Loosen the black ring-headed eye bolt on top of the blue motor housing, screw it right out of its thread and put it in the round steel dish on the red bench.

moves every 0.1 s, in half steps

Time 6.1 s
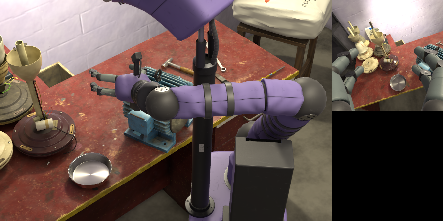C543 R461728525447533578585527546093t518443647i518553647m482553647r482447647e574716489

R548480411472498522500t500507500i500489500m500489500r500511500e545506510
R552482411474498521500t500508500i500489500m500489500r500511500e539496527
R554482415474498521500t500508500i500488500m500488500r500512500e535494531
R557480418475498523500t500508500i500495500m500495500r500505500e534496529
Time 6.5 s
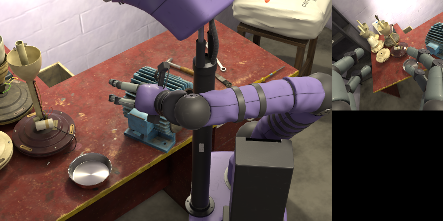C543 R473724505439538570577550539070t518453647i518539647m482539647r482461647e584717494

R560478419477498523500t500509500i500495500m500495500r500505500e532496530
R566480423477498523500t500509500e533504521
R570480428478498524500t500499500i500496500m500496500r500504500e535508518
R576480434480500525500t500509498i500482496m500482496r500519496e540512514
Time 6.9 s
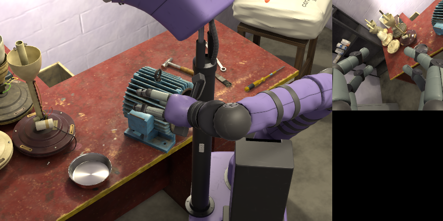C543 R488719488431537562565570530060t518459647i518535647m482535647r482465647e592717499

R583480444484500524500t500503500i500499500m500499500r500501500
R591480458488502522500t500511499i500489498m500489498r500511498
R598482475489504520500t500500501i500508502m500508502r500491502
R600484496492504518500r500493501
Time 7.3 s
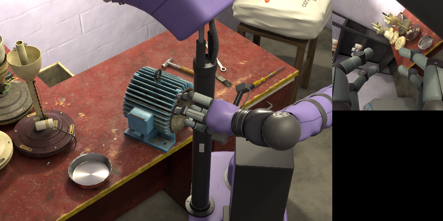C543 R508715480426531560552582522046t518467646i518529646m482529646r482471646e605724500

R600484513496506517500i500508501m500508501
R599486526498506516500i500504500m500504500
R594490535497508514500
R591496547498510512500
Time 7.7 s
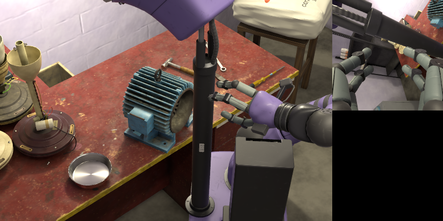C543 R530712486425524562543589518054t518465647i518535647m482535647r482465647e619732506

R586502555498510510500
R571508568496512506500
R555516581494516502500
R533522590492518497500
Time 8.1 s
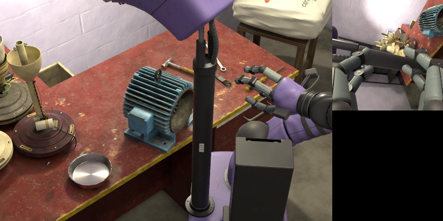C543 R545715503431523568541591511054t518465647i518535647m482535647r482465647e630741516

R511526595490518491500
R492528596488518486500
R479530595487518484500
R471532592489516483500e490482528
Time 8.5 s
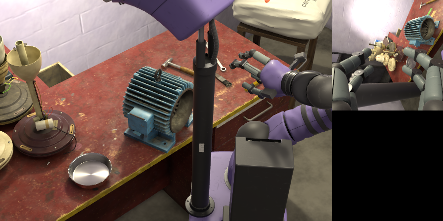C543 R543722524443537574551586496054t518465647i518535647m482535647r482465647e632742524

R466532590488516481500e485476526
R461534590487516479500e478472520
R459536588487516479500e474468515
R458536587485516480500e470464512
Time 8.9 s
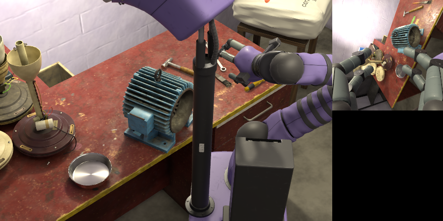C543 R535731545459552575562576481054t518465647i518535647m482535647r482465647e628736529

R457538585485516478500e463460509
R454540582486514478500e456456508
R452540583489514479500e448452506
R449542582489514479500
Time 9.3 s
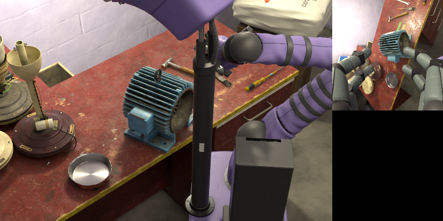C543 R525740564478566572571561466054t518465647i518535647m482535647r482465647e618726532

R448544578488514477500
R446544574490514476500
R445544570491512478500
R444546573490510480500e405452511
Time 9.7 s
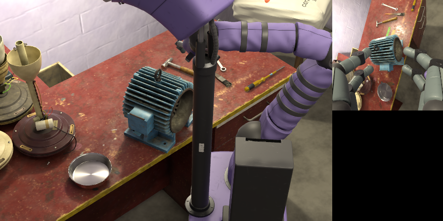C543 R514751580498574567576544453054t518465647i518535647m482535647r482465647e600714531

R443548576488508481500e398458516
R443550576489506483500
R445550572488504486500
R447552572485504489500
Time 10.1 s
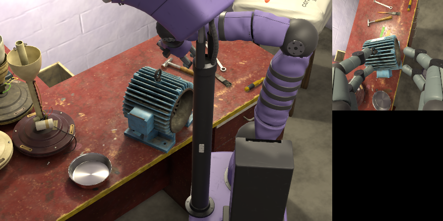C543 R502762596512580559579529445054t518465647i518535647m482535647r482465647e576706534

R451554576482502492500
R453554576477500497500
R453554576475498502500
R464544560478496505500
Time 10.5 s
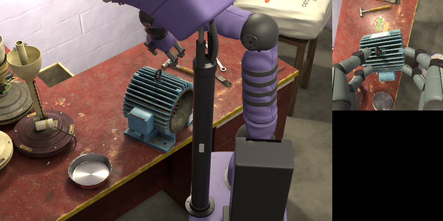C543 R492775613514589544579516441054t518465647i518535647m482535647r482465647e553704538

R481524534487496505500
R491510515492498506500
R491508510493498505500
R492510512493498505500
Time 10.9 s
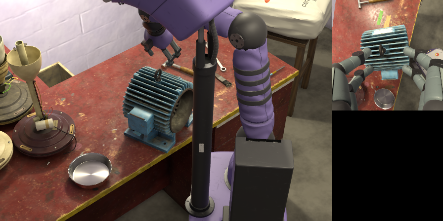C543 R489778617510592537580515441054t518465647i518535647m482535647r482465647e546705540

R495510513493498505500
R494510511493498505500
R492512512494500502500
R492512512494500502500e492502523
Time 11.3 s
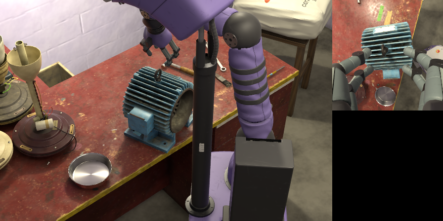C543 R488781620508594533580514441054t518465647i518535647m482535647r482465647e542705542

R492510512493498503500e504502531
R496510512492498506500e509504533
R496510512492498506500e513504531
R495510509493498505500e512502530
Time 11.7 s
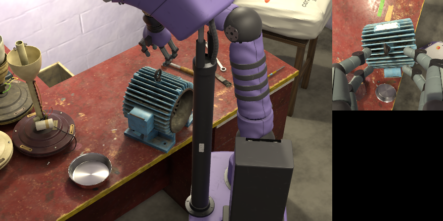C543 R487783622504596527580513441054t518465647i518535647m482535647r482465647e544706549

R495510509493498505500e512502530
R498508510492498506500e512504530
R498508510492498506500e511506528
R498508510493498505500e511506526
